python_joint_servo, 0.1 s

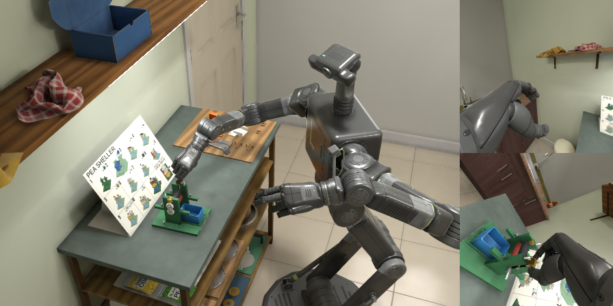R joints 47 41 -46 105 -129 54 158, 550 -138 163, 50 -6 -87, 44 88 19, 7, tips 15 30 124, 15 61 126, 7 44 68, -10 41 61, -21 40 55. L joints 84 118 -48 123 -70 41 -141, 334 421 508, 61 -45 -65, -80 -35 -50, 61, tips 15 -8 124, 24 -85 125, 6 -85 125, -10 -40 66, -21 -39 59. Torso joints 367. Base. Camera 557 1368 1382, -11 -80 -59, -99 16 -3
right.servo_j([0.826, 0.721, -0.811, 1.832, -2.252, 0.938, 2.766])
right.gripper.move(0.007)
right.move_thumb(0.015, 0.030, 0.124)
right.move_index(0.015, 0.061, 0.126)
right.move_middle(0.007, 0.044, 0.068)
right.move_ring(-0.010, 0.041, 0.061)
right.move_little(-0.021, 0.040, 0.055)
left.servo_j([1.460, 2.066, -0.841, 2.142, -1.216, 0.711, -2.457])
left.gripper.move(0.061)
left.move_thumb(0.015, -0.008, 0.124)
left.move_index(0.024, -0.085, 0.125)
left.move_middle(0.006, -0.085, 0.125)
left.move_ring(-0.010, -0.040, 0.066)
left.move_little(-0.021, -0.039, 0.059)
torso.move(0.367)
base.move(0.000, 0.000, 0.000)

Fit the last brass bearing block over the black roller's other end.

right.servo_j([0.812, 0.719, -0.813, 1.827, -2.262, 0.924, 2.762])
right.gripper.move(0.000)
right.move_thumb(0.015, 0.034, 0.123)
right.move_index(0.016, 0.057, 0.125)
right.move_ring(-0.010, 0.040, 0.061)
left.gripper.move(0.062)
left.move_little(-0.021, -0.039, 0.060)
